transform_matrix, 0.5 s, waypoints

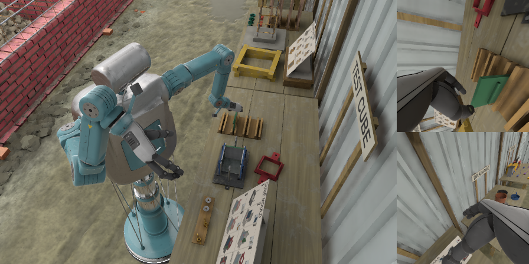R 514 -115 811, 24 72 -65, 85 -48 -22, 96, tips 15 -12 123, 21 106 124, 4 106 125. L 55 673 144, -37 53 -77, -82 -57 0, 18, tips 15 -23 124, 16 -70 126, 7 -43 75. Base. Camera 932 -387 1421, -52 44 -73, 67 74 -2
right matrix: 0.468 0.850 0.244 0.514 0.499 -0.482 0.721 -0.115 0.730 -0.215 -0.649 0.811; gripper: 0.096; thumb: 0.015 -0.012 0.123; index: 0.021 0.106 0.124; middle: 0.004 0.106 0.125
left matrix: 0.434 -0.823 -0.367 0.055 -0.632 -0.568 0.527 0.673 -0.642 0.004 -0.767 0.144; gripper: 0.018; thumb: 0.015 -0.023 0.124; index: 0.016 -0.070 0.126; middle: 0.007 -0.043 0.075
base: 0.000 0.000 0.000

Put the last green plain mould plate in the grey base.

left matrix: 0.436 -0.823 -0.364 0.062 -0.637 -0.568 0.521 0.676 -0.635 0.005 -0.772 0.122; thumb: 0.015 -0.024 0.125
